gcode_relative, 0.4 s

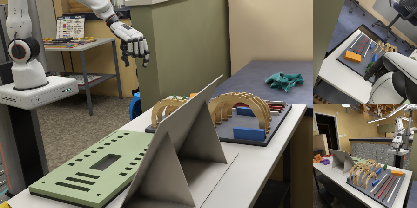R 518 267 213, -1 0 -100, 98 18 -1, 46, tips 21 20 177, 22 113 178, 9 62 105, -14 57 94, -30 56 85. Base. Camera 1762 -983 575, -64 70 -31, 76 65 -10

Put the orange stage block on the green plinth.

G91 G1 X82.1 Y7.9 Z-34.6 A0.5 B-0.3 C6.3 S35.8
M100 (thumb) 0.1 3.9 -0.5
M100 (index) 0.1 -6.7 -0.5
M100 (middle) 0.1 0.4 -2.2
M100 (ring) 0.1 0.7 -2.2
M100 (little) -0.3 0.0 -1.8
